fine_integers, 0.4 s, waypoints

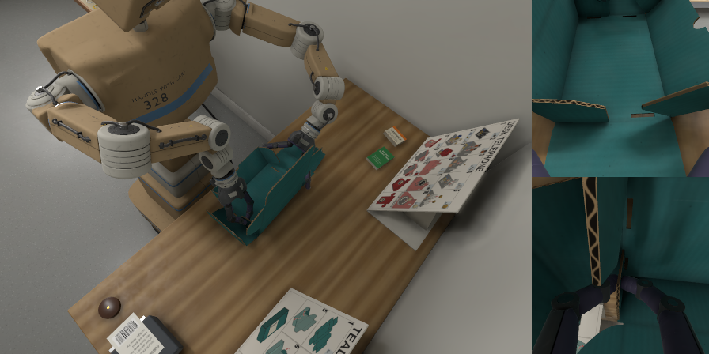R 502 -113 888, 54 -10 -84, 3 99 -10, 0, tips 0 -7 145, 0 6 145. L 475 102 869, -1 -77 -64, -100 1 1, 126, tips 0 102 126, 0 -102 129. Base. Camera 694 -359 1755, -24 40 -88, 76 64 8
50209,-11301,88767,63,25677,-1357,0,0,-701,14510,0,580,14462,47513,10152,86911,16954,-17031,7819,12610,0,10232,12584,0,-10204,12877,0,0,0

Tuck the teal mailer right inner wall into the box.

50104,-11278,88115,49,25813,-1363,13,0,1500,13214,0,-2319,12662,47662,8996,86235,16996,-17012,7875,12610,0,10132,12688,0,-10241,12889,11,1,-1
